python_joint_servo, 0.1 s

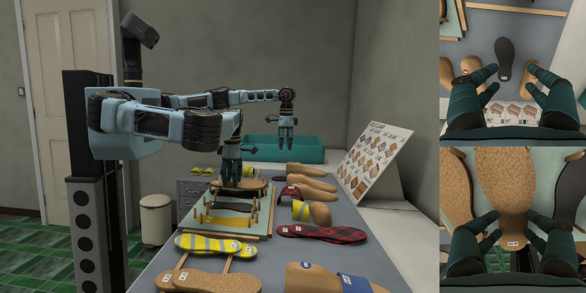R joints 82 20 -87 105 -98 93 5, 396 -2 82, 0 0 -100, -18 -98 0, 40, tips 18 -29 130, 19 28 130, -19 27 130, -19 -27 130. L joints 99 30 -99 48 -82 93 104, 618 283 162, -1 0 -100, 7 100 0, 45, tips 18 31 131, 19 -30 131, -19 -31 131, -19 31 131. Torso joints 643. Base. Camera 439 -933 366, -9 98 -17, 100 9 0
right.servo_j([1.428, 0.345, -1.513, 1.826, -1.702, 1.615, 0.085])
right.gripper.move(0.040)
right.move_thumb(0.018, -0.029, 0.130)
right.move_index(0.019, 0.028, 0.130)
right.move_middle(-0.019, 0.027, 0.130)
right.move_ring(-0.019, -0.027, 0.130)
left.servo_j([1.733, 0.521, -1.720, 0.841, -1.423, 1.619, 1.819])
left.gripper.move(0.045)
left.move_thumb(0.018, 0.031, 0.131)
left.move_index(0.019, -0.030, 0.131)
left.move_middle(-0.019, -0.031, 0.131)
left.move_ring(-0.019, 0.031, 0.131)
torso.move(0.643)
base.move(0.000, 0.000, 0.000)

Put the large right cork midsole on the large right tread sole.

right.servo_j([1.397, 0.351, -1.540, 1.822, -1.737, 1.578, 0.078])
right.gripper.move(0.025)
right.move_thumb(0.018, -0.008, 0.124)
right.move_index(0.019, -0.004, 0.118)
right.move_middle(-0.019, -0.003, 0.118)
right.move_ring(-0.019, 0.004, 0.118)
left.servo_j([1.733, 0.521, -1.720, 0.842, -1.423, 1.619, 1.819])
left.move_index(0.019, -0.031, 0.131)
